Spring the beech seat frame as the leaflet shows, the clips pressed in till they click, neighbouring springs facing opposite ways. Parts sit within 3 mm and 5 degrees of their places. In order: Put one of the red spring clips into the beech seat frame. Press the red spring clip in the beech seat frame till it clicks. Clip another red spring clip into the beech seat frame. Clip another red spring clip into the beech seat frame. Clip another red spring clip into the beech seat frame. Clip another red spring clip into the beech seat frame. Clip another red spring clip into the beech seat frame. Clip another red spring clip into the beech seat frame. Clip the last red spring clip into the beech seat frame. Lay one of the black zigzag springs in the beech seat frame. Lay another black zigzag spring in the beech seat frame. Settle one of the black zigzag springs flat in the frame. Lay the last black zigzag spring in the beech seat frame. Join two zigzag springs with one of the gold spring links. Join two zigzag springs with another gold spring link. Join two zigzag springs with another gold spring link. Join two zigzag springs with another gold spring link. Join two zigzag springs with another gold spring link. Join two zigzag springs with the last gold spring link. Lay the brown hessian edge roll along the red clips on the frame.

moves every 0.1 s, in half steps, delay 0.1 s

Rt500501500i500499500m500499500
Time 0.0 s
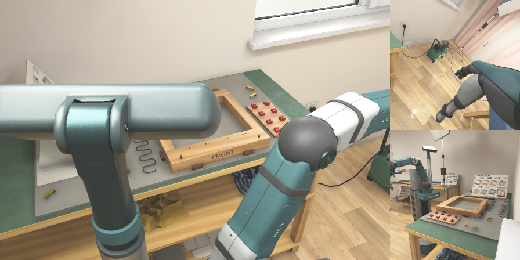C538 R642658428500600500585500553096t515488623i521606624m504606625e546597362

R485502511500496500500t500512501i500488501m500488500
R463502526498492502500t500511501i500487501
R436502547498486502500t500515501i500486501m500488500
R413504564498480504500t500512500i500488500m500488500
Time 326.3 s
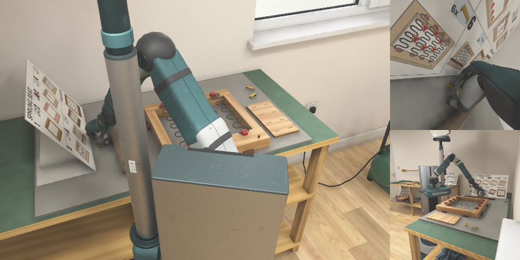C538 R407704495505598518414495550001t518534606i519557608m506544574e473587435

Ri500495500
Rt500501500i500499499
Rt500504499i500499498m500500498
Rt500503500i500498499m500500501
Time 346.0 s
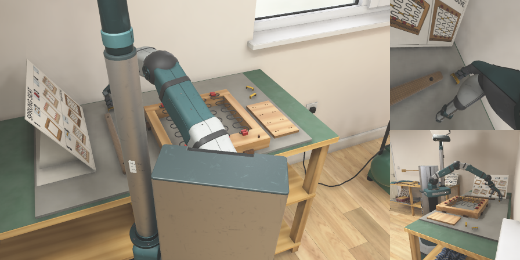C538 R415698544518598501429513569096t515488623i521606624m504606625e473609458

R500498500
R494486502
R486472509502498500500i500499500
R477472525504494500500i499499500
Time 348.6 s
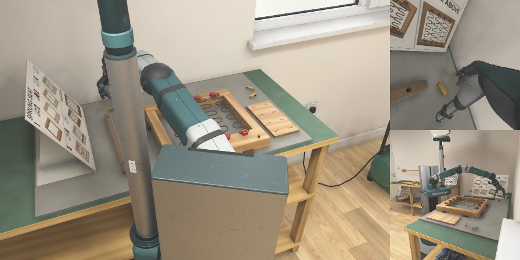C538 R408693553521597507423512563082t515488623i517606624m504564612e470620462

Rm501495485
Rm501498493
Rt500502500i500499500m500500495
R502500500500502502500t500515501i500489502
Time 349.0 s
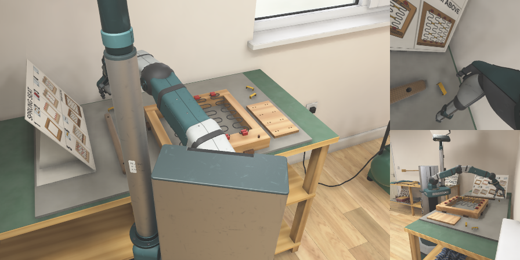C538 R408693553521597507423512563071t515488623i516606624m506544578e470620462

R502502500500508506500t500516499
R502502502498512508500t499515496i499485496
R502504502498512508500t499511489i499488492
R502504502500512508500t501512484i500487485
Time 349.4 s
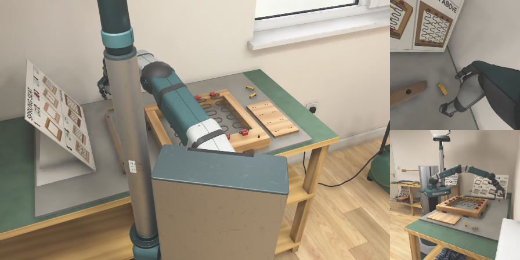C538 R408693553518598506426509567046t515506622i515590624m506544574e471619462

R504504500500512508500t501510487i501489486
R504502500498512508500t501512492i501489490
R502504502498512508500t501510497i502490496
R502504502500510508500t501511499i501491499
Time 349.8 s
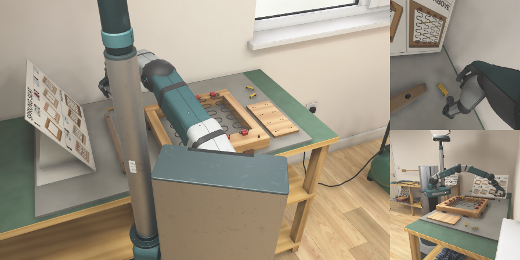C538 R408694553513599504431506572028t516517608i516576609m506544574e471617462

R502504500500510508500t500500499i500498499
R504504500498512508500t500504498i501495498m500500498
R502504502498512510500t501503500i501496500m500499500
R502504502498512510500t500500499i501494499m500500499
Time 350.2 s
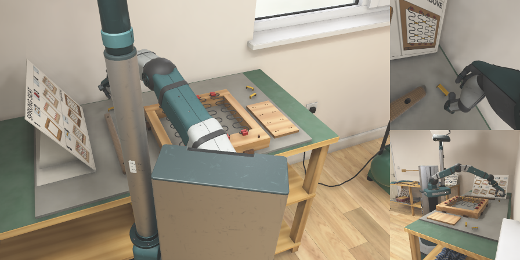C538 R409695554507600503437502577018t517524606i517570607m506544574e472616462

R502502500500512508500t500505498i501489497m500500497
R504504500498510508500t500499500i500499500m500500501
R502504500500510508500t501506499i501496499m500500499
R502504500t500500501i499505502m500500502
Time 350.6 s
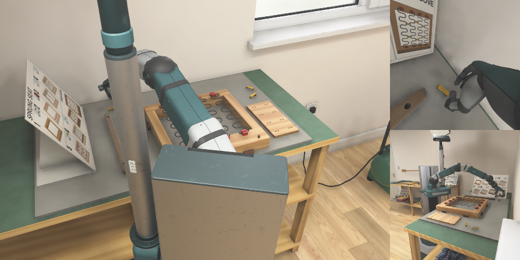C538 R409696554501600502443499582008t517529605i518560605m506544571e473614461

R502500500500502502500t500500501m500500502
Rm500500502
hold
R500500500
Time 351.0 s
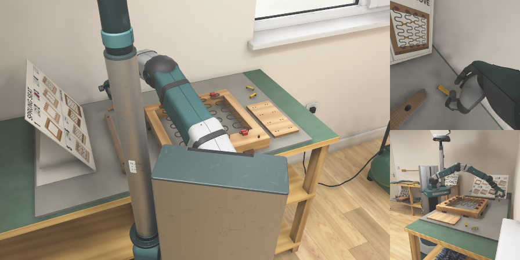C538 R409696554499600502446498584011t517529606i518565607m506543574e473614461

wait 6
R500516500
R500534500
R500542500
R500538502
